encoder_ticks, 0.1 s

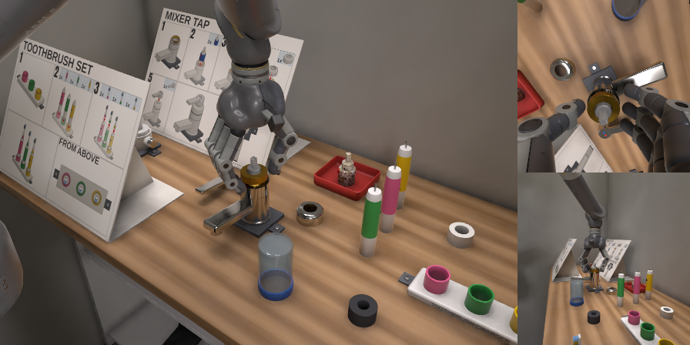R joints 58 52 51 104 -68 60 -133, 573 -180 118, 0 0 -100, -70 71 0, 56, tips 0 -40 176, 30 38 178, 0 39 178, -30 38 178. Torso joints 864. Base. Camera -111 -482 616, 76 33 -56, 38 -93 -2
2703,2636,2633,3229,1278,2733,539,56,0,-40,176,30,38,178,0,39,178,-30,38,178,864,0,0,2048

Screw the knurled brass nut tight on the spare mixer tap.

2720,2651,2659,3228,1247,2754,323,47,0,-33,176,30,32,178,0,32,178,-30,32,178,863,0,0,2048
